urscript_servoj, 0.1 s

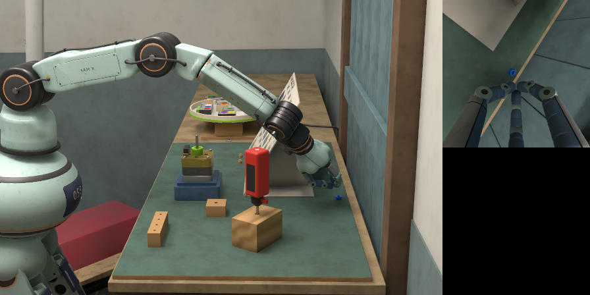R joints 9 65 52 50 36 -56, 785 -19 70, 53 36 -77, 81 8 59, 4, tips 0 -10 146, 9 5 147, -9 5 147. Torso joints 306. Base. Camera 611 -1723 693, -7 95 -29, 100 6 -2
servoj([0.1618, 1.1408, 0.9154, 0.8656, 0.6362, -0.9832])
rq_move(247)
set_thumb([0.000, -0.010, 0.146])
set_index([0.009, 0.005, 0.147])
set_middle([-0.009, 0.005, 0.147])
set_torso([0.306])
set_base([0.000, 0.000, 0.0000])

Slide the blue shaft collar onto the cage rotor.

servoj([0.1465, 1.1570, 0.8890, 0.8501, 0.6326, -0.9551])
rq_move(249)
set_index([0.009, 0.005, 0.146])
set_middle([-0.009, 0.005, 0.146])
set_base([0.000, 0.000, -0.0001])
